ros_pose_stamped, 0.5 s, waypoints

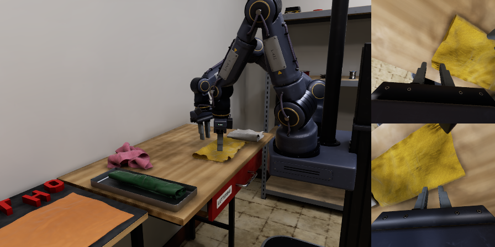R 443 132 876, -6 -5 -100, 32 95 -6, 23. L 330 219 872, 5 -5 -100, 39 -92 7, 30. Base. Camera -107 1166 1219, 52 -82 -24, -85 -53 -3
right_pose: {position: {x: 0.4428, y: 0.1319, z: 0.8757}, orientation: {x: -0.162, y: -0.986, z: 0.027, w: 0.026}}
right_gripper: {position: 0.0230}
left_pose: {position: {x: 0.3299, y: 0.2188, z: 0.8719}, orientation: {x: 0.980, y: 0.198, z: 0.017, w: 0.031}}
left_gripper: {position: 0.0296}
base: {forward: 0.0000, left: 0.0000, turn_left: 0.000}

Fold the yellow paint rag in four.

right_pose: {position: {x: 0.4506, y: 0.2298, z: 0.8587}, orientation: {x: 0.046, y: -0.997, z: 0.047, w: 0.048}}
left_pose: {position: {x: 0.3381, y: 0.2200, z: 0.8646}, orientation: {x: 0.999, y: 0.010, z: 0.002, w: 0.045}}
left_gripper: {position: 0.0326}
base: {forward: 0.0000, left: -0.0001, turn_left: 0.000}
